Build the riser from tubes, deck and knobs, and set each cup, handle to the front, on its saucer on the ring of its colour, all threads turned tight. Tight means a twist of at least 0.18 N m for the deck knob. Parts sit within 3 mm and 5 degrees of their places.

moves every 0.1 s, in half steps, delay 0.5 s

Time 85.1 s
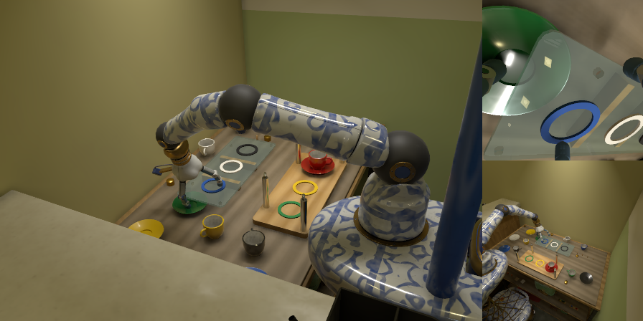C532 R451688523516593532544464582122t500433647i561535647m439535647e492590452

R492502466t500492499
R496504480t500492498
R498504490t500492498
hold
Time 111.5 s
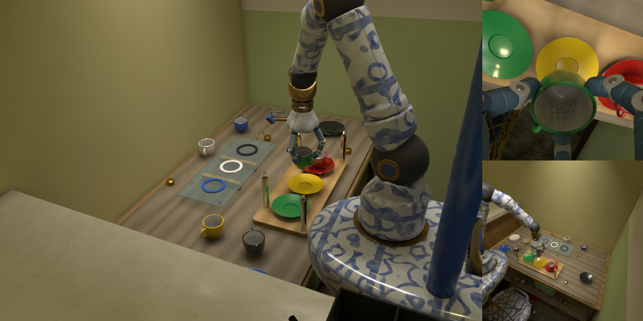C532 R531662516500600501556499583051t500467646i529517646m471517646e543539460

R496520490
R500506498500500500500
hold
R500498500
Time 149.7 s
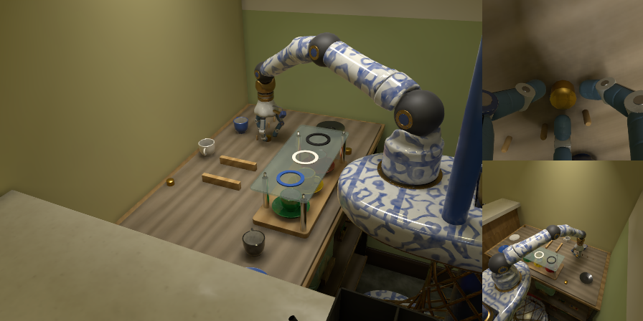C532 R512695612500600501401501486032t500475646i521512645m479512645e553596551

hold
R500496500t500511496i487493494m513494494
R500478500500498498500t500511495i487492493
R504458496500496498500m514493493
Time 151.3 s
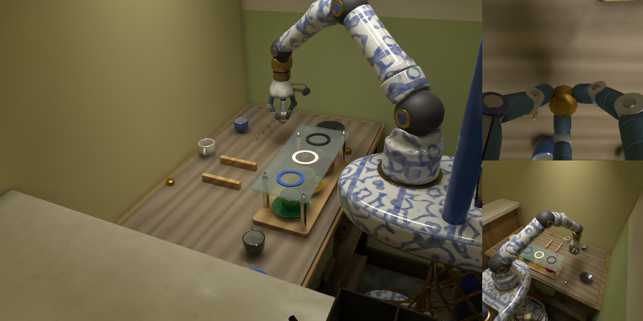C532 R530667596501600502418501443020t500482646i516509646m485509645e571557538

R574472429498456498500
R576476429498456498500
R574484431498460498500
R566490438498466500500
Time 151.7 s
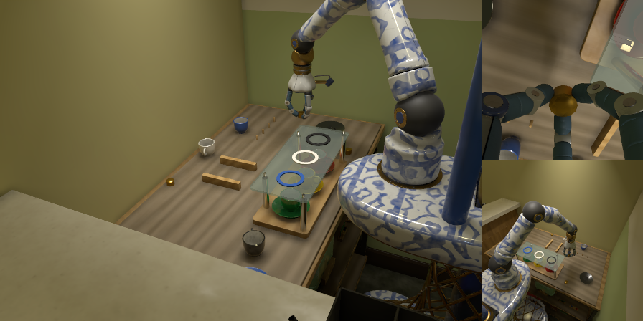C532 R545658581500600502441501420020t500482646i516509646m485509645e583544525

R550500452498478500500
R532508468
R516508486498498498500
hold
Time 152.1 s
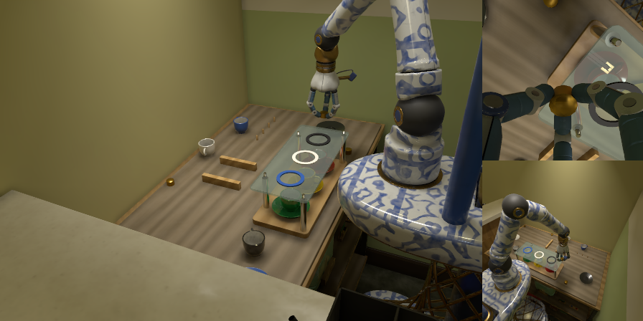C532 R562652566501600502470502405020t500482646i516509646m485509645e592535510

hold
hold
R500518500
R500534500
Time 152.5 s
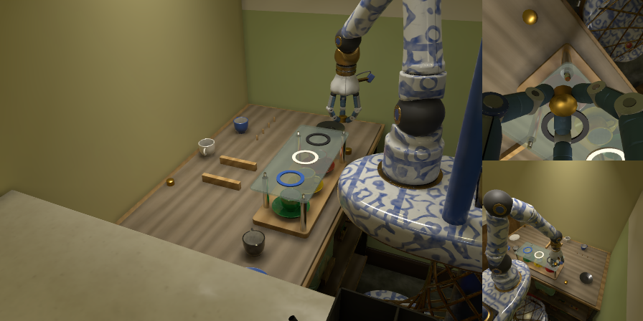C532 R571653556500600501482501402020t500482646i516509646m485509645e594533503

R500536500
R500528500
R500522500
R500516500
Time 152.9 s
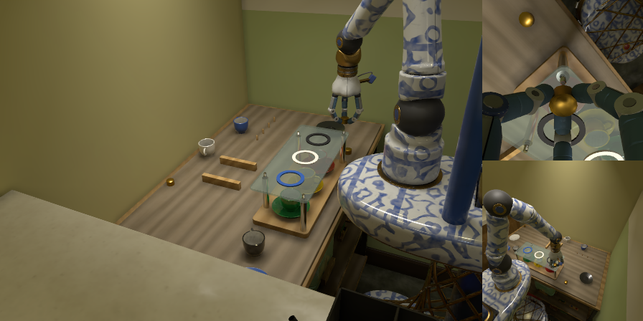C532 R571653556501600501483501402020t500482646i516509646m485509645e594533504

R500508500
hold
hold
R500502500500548500500
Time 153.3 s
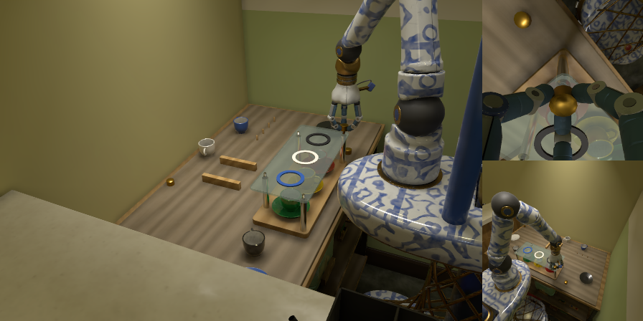C532 R571661556501600501483501402020t500482646i516509646m485509645e593535510

R502502500500596500500
R500502500500614500500
R500502500500616500500i482491490m517490491
R502502500500616502500
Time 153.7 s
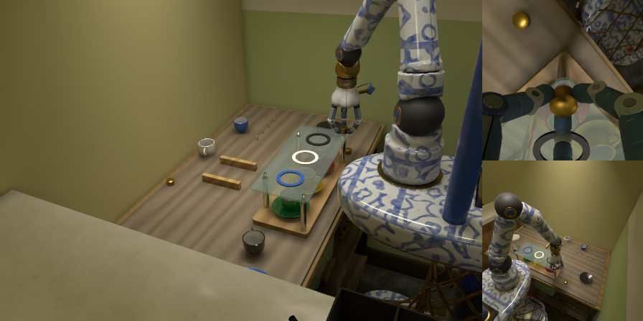C532 R571662556501600501483501402020t500482646i516509646m485509645e593535511

R500502500500616502500
R500502500500618500500
R500502500500618500500
R500502500500616500500
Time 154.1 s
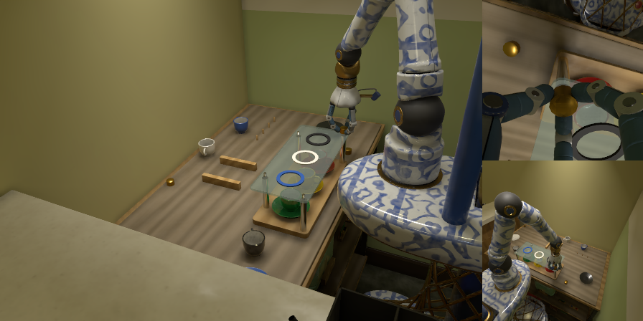C532 R572662557501600501419501442020t500482646i517509646m486510645e590535510

R500502500500616500500
R500502502500616500500
R500502502500618500500
R500502500500618500500
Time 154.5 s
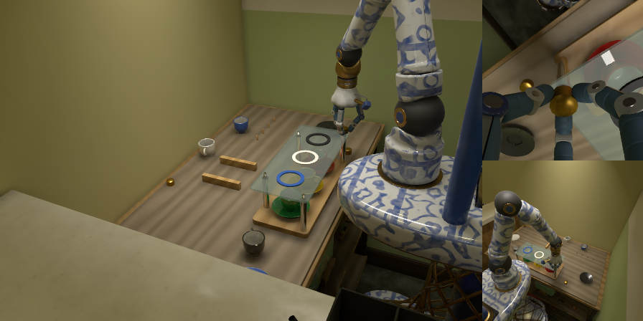C532 R572662556501600500403501525020t500482646i516509646m486510645e588535509

R500502500502616500500i481492490m516490491
R500502502502616500500
R500502502500618500500
R500502502500618500500
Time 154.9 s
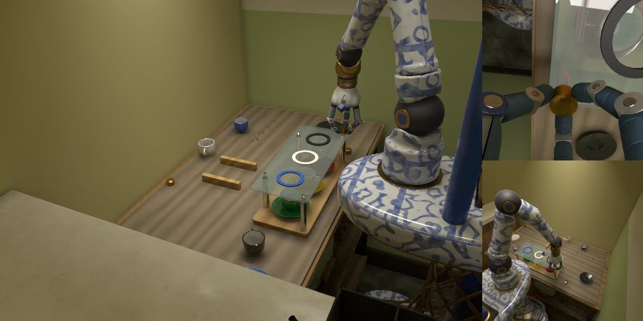C532 R572662556501600500456500590020t500482646i517509646m486509645e585535508

R500502502502616500500
R500502502502616500500
R500502502500616500500
R500502502500618500500
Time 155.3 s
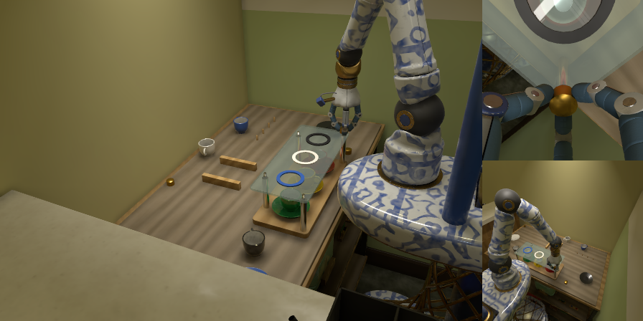C532 R572662556501600500541500591020t500482646i517509646m486509645e582536507

R500502502500618500500
R500502502502618500500
R502504502502616500500t500511495i486494493m513492493
R502504502500616500500t500504499i495498498m505497498
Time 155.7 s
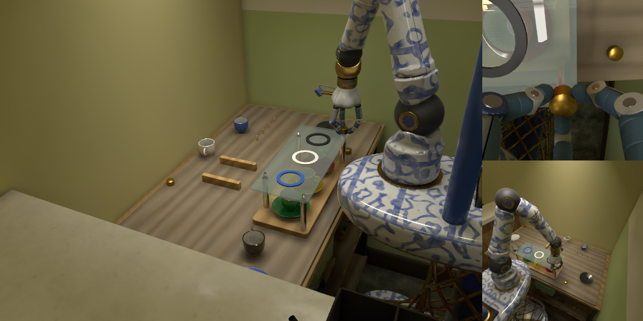C532 R572662556500600500596500529020t500482646i516509646m485509646e578536506

R502502502500608500500t500499500i501500500m500501500
R500502502500568500500t500498500i501500500m499501500
R500502500500526500500t500498500i502501500m499500500
R500502500t500497500i502502500m499500500
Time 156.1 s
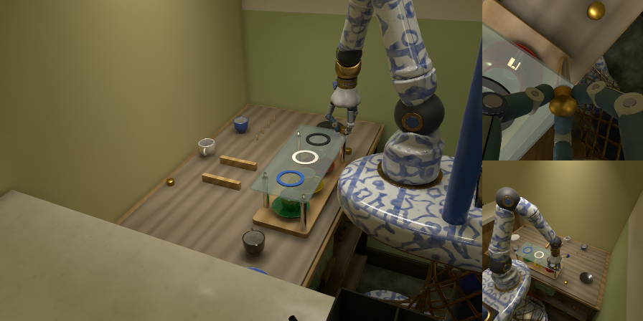C532 R571662556500600501583501445020t500482646i516509646m485509646e573537504

Rt500497500i503502500m498500499
Ri502502500
R500500500500492500500
R500500500500450500500t500497500i503502500m496502500
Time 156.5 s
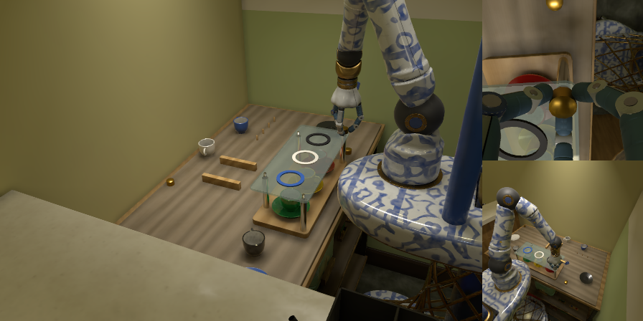C532 R572663556500600501545501411024t500480646i518509646m483511646e569538503

R500498500500406500500m496502501
R500498500500388500500t500497501i503502501m496502501
R500498500500384500500
R500498500500382500500
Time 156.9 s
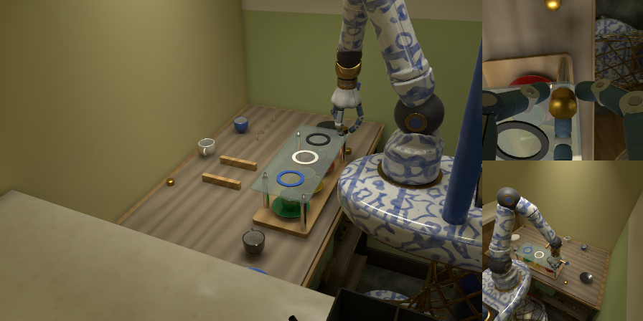C532 R572663556500600501547501412029t500477646i520511646m481511645e569538503

R500500500500382500500t500499500
R500500500500384500500
R500498500500384500500
R500498500500382500500
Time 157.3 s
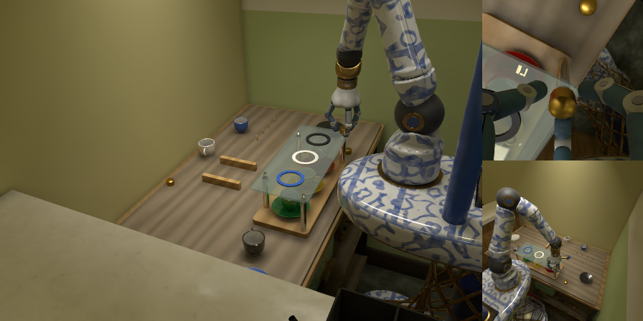C532 R571663556500600501595500470037t500474647i523513646m477513646e574537505

R500500500500382500500
R500500500500384500500
R500498500500384500500
R500498500500384500500
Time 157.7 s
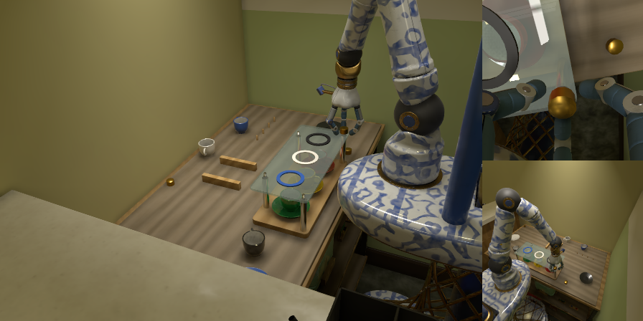C532 R571662556500600501584500555038t500473647i523513647m477513646e579536506

R500500500500384500500
R500500500500382500500
R500498500500382500500
R500498500500384500500
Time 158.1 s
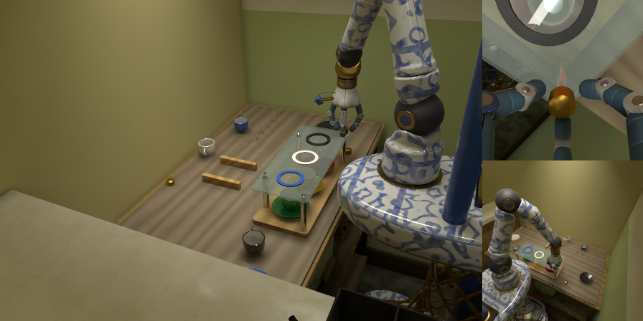C532 R571662556500600501510499599038t500473647i523513647m477513646e582535507

R500500500500384500500
R500500500500382500500
R500500500500382498500
R500500500500384498500
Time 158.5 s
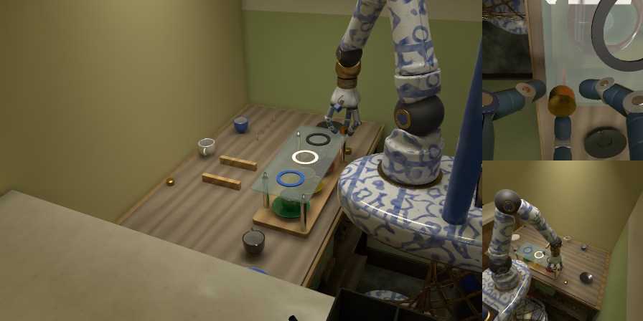C532 R571662556500600501429500571038t500473647i523513647m477513646e586535508

R500498500500384500500
R500498500500382500500
R500500500500384500500t500503500i497498500m502499500
R500500500500384500500t500509500i492496500m507496500
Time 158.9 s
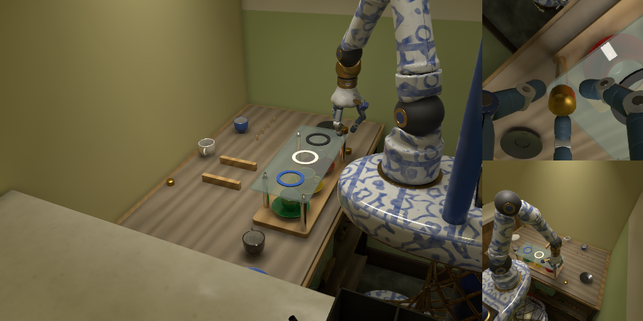C532 R572662556500600500400500490038t500473647i523513647m477513646e588535509

R500498500500390500500t500505500i497498500m503498500
R500498498500432500500t500505498i493496497m507496498
R500500500500476500500t500502500i498499500m501499500
R500500500t500505500i496498500m503498500
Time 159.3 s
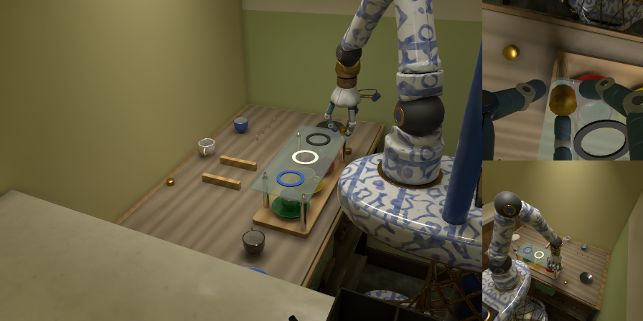C532 R571662556501600500444501417037t500473647i523513647m477513646e591535510

Rt500501500i499499500m501499500
R500500500500508500500t500506497i491494495m509495496
R500500500500550500500t500511493i484490490m515491491
R500500500500594500500t500513493i482490489m517490490
